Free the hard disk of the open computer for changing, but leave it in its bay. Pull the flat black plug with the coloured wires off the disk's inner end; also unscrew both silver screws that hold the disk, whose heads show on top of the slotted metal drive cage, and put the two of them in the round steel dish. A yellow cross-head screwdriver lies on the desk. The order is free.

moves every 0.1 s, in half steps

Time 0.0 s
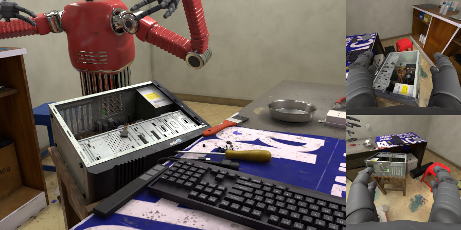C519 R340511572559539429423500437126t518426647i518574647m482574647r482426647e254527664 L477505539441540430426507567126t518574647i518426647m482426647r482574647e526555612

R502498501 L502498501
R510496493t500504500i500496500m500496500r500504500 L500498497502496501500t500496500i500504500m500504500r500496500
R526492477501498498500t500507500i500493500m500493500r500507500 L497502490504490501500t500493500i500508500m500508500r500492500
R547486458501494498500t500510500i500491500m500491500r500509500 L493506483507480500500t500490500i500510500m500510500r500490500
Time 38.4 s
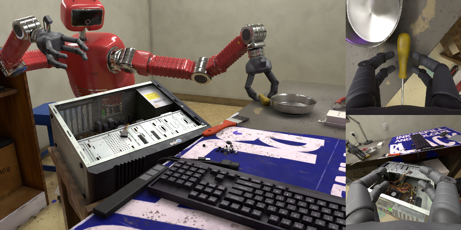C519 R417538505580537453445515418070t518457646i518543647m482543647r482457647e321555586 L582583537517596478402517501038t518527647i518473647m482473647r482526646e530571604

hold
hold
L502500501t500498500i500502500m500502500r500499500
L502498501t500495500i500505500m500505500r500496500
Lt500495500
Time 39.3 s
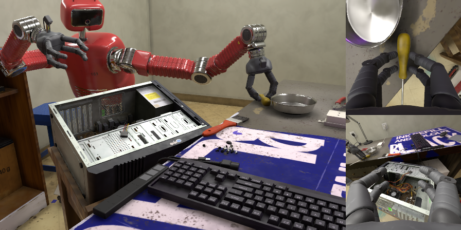C519 R417538505580537453445515418070t518457646i518543647m482543647r482457647e321555586 L582583537517596478402517501023t518519647i518480647m482481647r482520646e530571604

Lt500500499i500501500m500505500r500496500
Lm500505500r500496501
Lm500501500r500496501
Lm500501500r500499500
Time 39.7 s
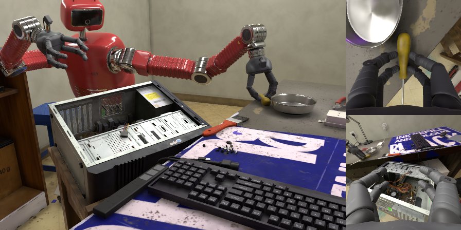C519 R417538505580537453445515418070t518457646i518543647m482543647r482457647e321555586 L582583537517596478402518501023t518519646i518481647m482485647r482517647e530571604

Lt500496499i500507498m500506498r500495498
Lt500493498i500512496m500512495r500490495
Lt500492498i500513496m500513495r500488495
Li500511496
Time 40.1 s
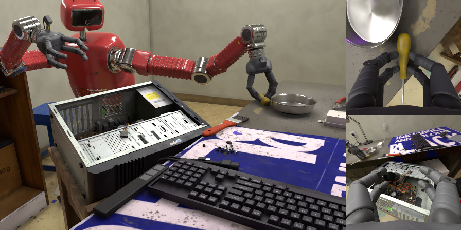C519 R417538505580537453445515418070t518457646i518543647m482543647r482457647e321555586 L582583537517596478402518501019t518518646i518483646m482486646r482516646e530571604

L507496507m500511496
L519494521
L530492534r500489496
L535494540
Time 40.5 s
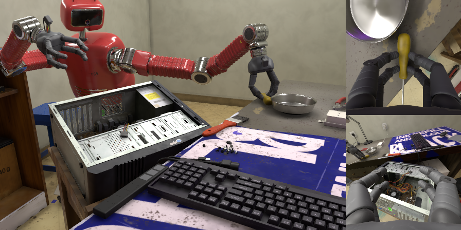C519 R417538505580537453445515418070t518457646i518543647m482543647r482457647e321555586 L585582540517596478402517501019t518517646i518483646m482486646r482516646e530570604

L534496539
L528500533e507492515
L521502522
L511500513
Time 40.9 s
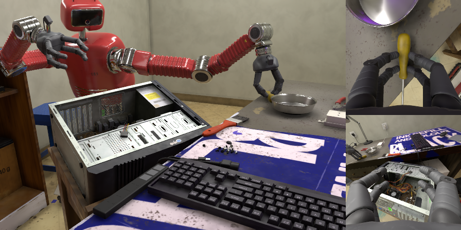C519 R417538505580537453445515418070t518457646i518543647m482543647r482457647e321555586 L591583546517596478402517501018t518517646i518483646m482486646r482516646e531569607

hold
hold
hold
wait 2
L500500500
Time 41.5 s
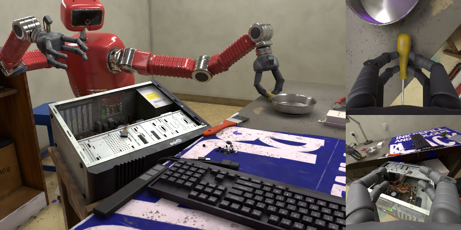C519 R417538505580537453445515418070t518457646i518543647m482543647r482457647e321555586 L591583547517596478402518501018t518517646i518483646m482486646r482516646e531570607

hold
hold
Lt500494498i500508498m500509497r500491497
Lt500498499i500503499m500503499r500497499
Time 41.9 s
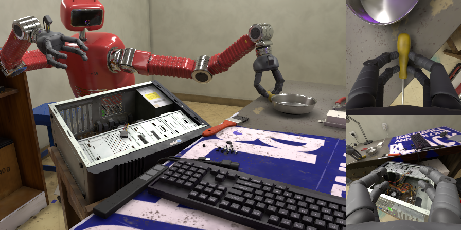C519 R417538505580537453445515418070t518457646i518543647m482543647r482457647e321555586 L591583547517596478402518501019t518517646i518483646m482486647r482516646e531570607

Lt500501500i500499500m500499500r500501500
hold
Lt500501500r500501500
Lt500501500i500499500m500499500r500501500
Lt500503500i500497500m500498500r500503500
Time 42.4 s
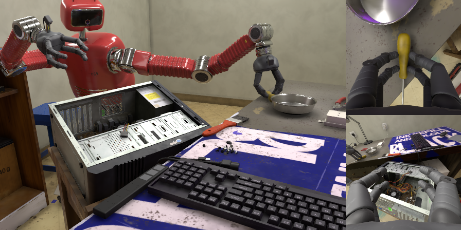C519 R417538505580537453445515418070t518457646i518543647m482543647r482457647e321555586 L591583547517596478402518501022t518519646i518482646m482484647r482518647e531570607

Lt500507500i500493500m500492500r500507500
Lt500507500i500490500m500490500r500508500
Li500494500r500507500
Lr500506500
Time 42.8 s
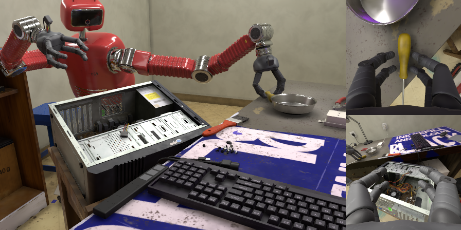C519 R417538505580537453445515418070t518457646i518543647m482543647r482457647e321555586 L591583547517596478402518501036t518526646i518474646m482476647r482523646e531570607

hold
Lr500504500
hold
Lr500503501
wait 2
L502500497504498501500
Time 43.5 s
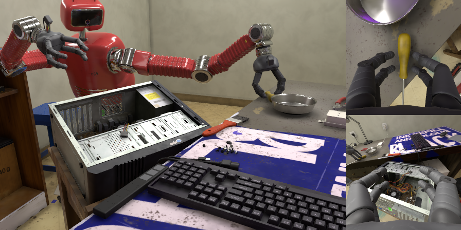C519 R417538505580537453445515418070t518457646i518543647m482543647r482457647e321555586 L591583547517596478402517501038t518527646i518473646m482473647r482527646e531570607

L501500491509498504500
L500500486514498505500r500502501
L500500486514498505500
L500498486513498502500
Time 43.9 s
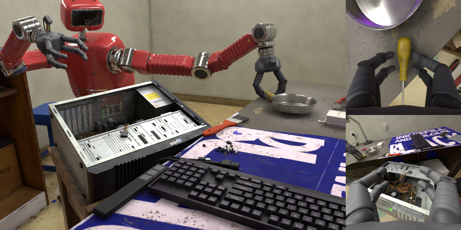C519 R417538505580537453445515418070t518457646i518543647m482543647r482457647e321555586 L591583544514598487401514501038t518527646i518473646m482473647r482528647e530564600

L500498486513498502500r500501501
L500498486510498503500r500499500
L499500484509498501500
L500502483r500498499
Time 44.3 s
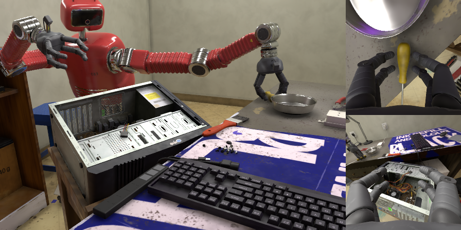C519 R417538505580537453445515418070t518457646i518543647m482543647r482457647e321555586 L591584541512599495401512501038t518527646i518473646m482473647r482528647e527559593

L500502483503500500500
L501500488
hold
hold
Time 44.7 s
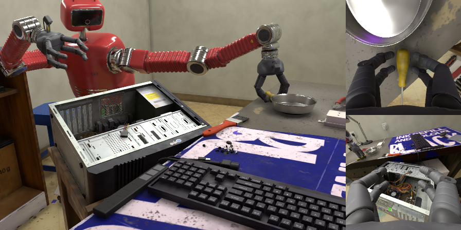C519 R417538505580537453445515418070t518457646i518543647m482543647r482457647e321555586 L591584539512599496401512501038t518527646i518473646m482473647r482526646e525557589

Lr500501501
hold
Lt500498500i500502500m500504499r500498500
L504496501t500496500i500504500m500506499r500495500
Lt500496500m500505500
Lt500496500i500504500m500504500r500496500
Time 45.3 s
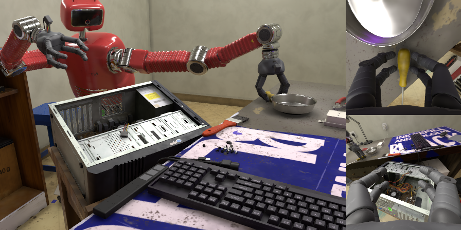C519 R417538505580537453445515418070t518457646i518543647m482543647r482457647e321555586 L591584539512599496401512501032t518523646i518476646m482478646r482523646e525556589

Lt500496500i500504500m500504500r500496500
Lt500496500i500504500m500505500r500496500
Lt500496500i500504500m500504500r500496500
Lt500501500i500504500m500499500r500499500
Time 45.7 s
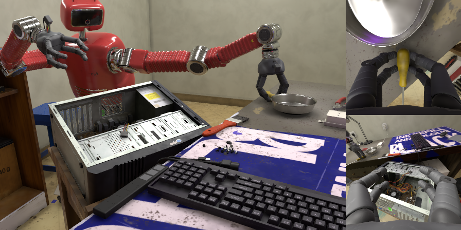C519 R417538505580537453445515418070t518457646i518543647m482543647r482457647e321555586 L591584539512599496401512501025t518520647i518479646m482481647r482519647e525556589

Lt500498499i500503499m500504499r500496499
Lt500494498i500508497m500510497r500491497
Lt500491497i500510496m500513495r500488495
Lm500511496r500489496
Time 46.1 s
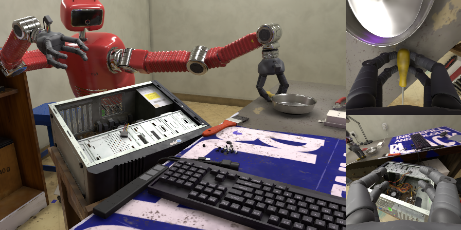C519 R417538505580537453445515418070t518457646i518543647m482543647r482457647e321555586 L591584539512599496401512501023t518519646i518481646m482482646r482518646e525556589

hold
Li500509497
hold
hold
L499494502
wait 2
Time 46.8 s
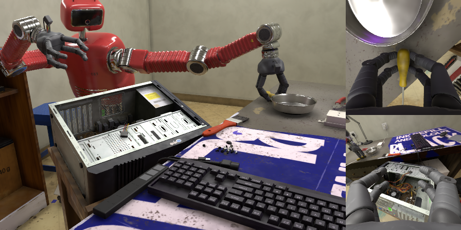C519 R417538505580537453445515418070t518457646i518543647m482543647r482457647e321555586 L591584539512599496401512501022t519518646i518481646m482483646r482518646e525556589

hold
Lt500490497i500513496m500515495r500485495
Lt500481492i500525489m500527487r500473487
Lt500473486i500537480m500538478r500462478
Lt500473486i500537479m500538477
Lr500462478
hold
L502496501
L500488503499498494500
L498478503498500489500
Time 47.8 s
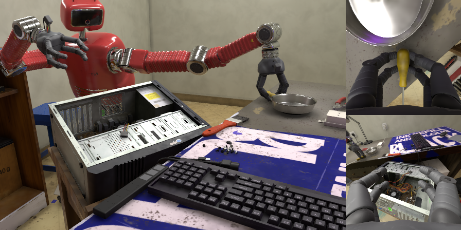C519 R417538505580537453445515418070t518457646i518543647m482543647r482457647e321555586 L591583539514599496401514500020t519517646i518482645m482483646r482517646e525557589

L496474502498500486500
L492468497497502488500
L485460490490506490500
L478448482480512493500
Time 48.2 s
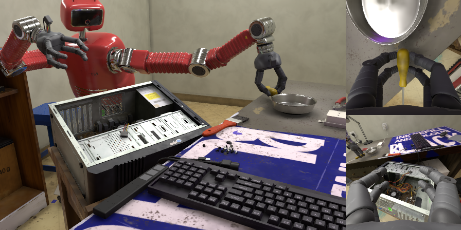C519 R417538505580537453445515418070t518457646i518543647m482543647r482457647e321555586 L590577538522597492403523502020t519517646i518482645m482483646r482517646e527560594

L470438476471518496500
L465430470468520497500
L459430468467520501500
L453434466468518507500
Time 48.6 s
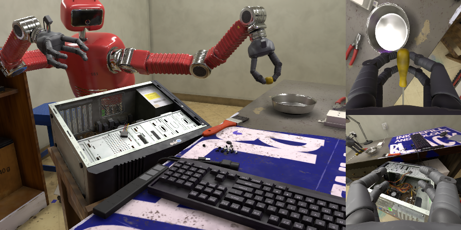C519 R417538505580537453445515418070t518457646i518543647m482543647r482457647e321555586 L583564531522592469404526509020t519517645i518482645m482483646r482517646e528562597

L446442469471516513500
L439444469472516519500
L433452469475516524500
L431456470477516528500
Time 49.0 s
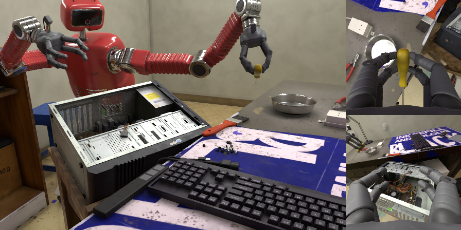C519 R417538505580537453445515418070t518457646i518543647m482543647r482457647e321555586 L570553523506586449403517516020t519517645i518482645m482483646r482517646e528561595

L428458470478514531500
R502498501 L425456471477514533500
R512510501498502499500 L425456471475514531500
R526524501 L426458469476516530500
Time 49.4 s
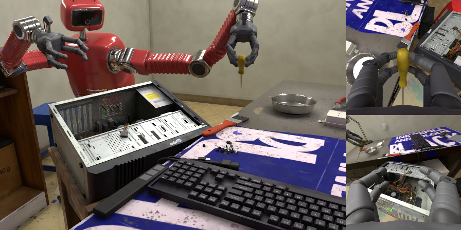C519 R418539505580537453445515418070t518457646i518543647m482543647r482457647e321556586 L554544516483575436403499524020t519517645i518482645m482483646r482517646e528561595

R534532500497504498500 L424460468476516530500
R537532500497504498500 L424460468477516533500
R537534500497506498500 L426460469477514533500
R540536499497506498500 L428460466476514530500e505512511
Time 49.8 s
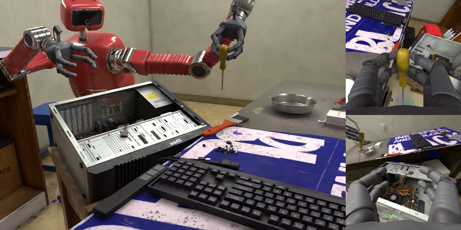C519 R425546505579535450443515419070t518457646i518543647m482543647r482457647e324560585 L538536509462558428408484536020t519517645i518482645m482483646r482517646e528563595

R537536500496506499500 L427468460477514528500e505510511
R537536500 L424474451479512526500e503508510
R537536500498504499500 L425486439480510520500
R536534498497506498500 L427496430481508516500
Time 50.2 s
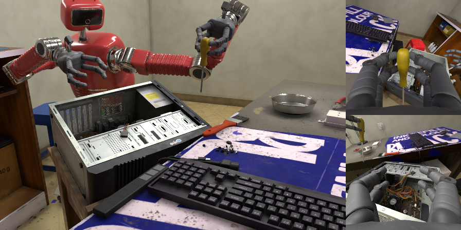C519 R433554504578533447440514421070t518457646i518543647m482543647r482457647e329564585 L522530499447540425415474546020t519517645i518482645m482483646r482517646e528564596

R532530500497506498500 L427504420482508514500
R527524500 L425510412483506513500
R517512500498502499500 L426510410483504510500
L424510411484504508500
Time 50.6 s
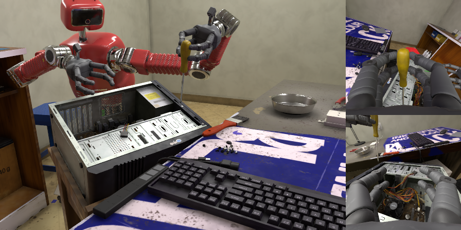C519 R438560503577531444438513423070t518457646i518543647m482543647r482457647e332567585 L506531482440526424420473554020t519517645i518482645m482483646r482517646e527562592

L428512412484504508500
L433514418484504508500
L444518433487502508500
R499498502 L460522456491502506500
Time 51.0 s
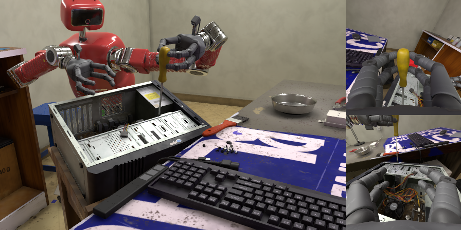C519 R438560504577531444438513423070t518457646i518543647m482543647r482457647e332567585 L492534465436515424424474559020t519517645i518482645m482483646r482517646e523558585

L477528481
L487534498497500500500
L493536507
L497532510
